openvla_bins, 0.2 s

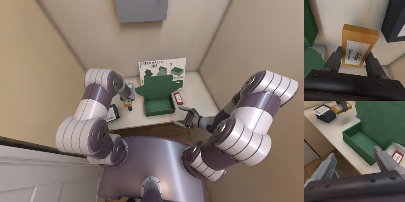R 164 90 685, -66 -16 74, 49 -83 26, 94. L -190 -15 839, -19 14 97, -98 4 -20, 57. Base. Camera 1690, 0 -54 -84

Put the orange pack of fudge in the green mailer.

128 128 128 128 128 128 255 165 147 120 122 146 171 125 128 128 128
